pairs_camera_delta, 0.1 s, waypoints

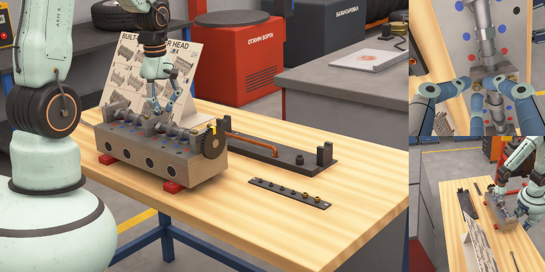R -118 -77 1498, 7 92 38, -99 9 -4, 19, tips 0 -18 147, 15 9 147, -15 9 147. Base. Camera 655, -6 -92 -38

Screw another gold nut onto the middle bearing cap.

position x=+0 y=+0 z=+0 rotation rx=-0.4 ry=-5.6 rz=-2.2 grip=-1 thumb thumb_x=+0 thumb_y=+0 thumb_z=+0 index index_x=+0 index_y=+0 index_z=+0 middle middle_x=+1 middle_y=-1 middle_z=+0 | base forward=+0 left=+0 turn_left=+0.0
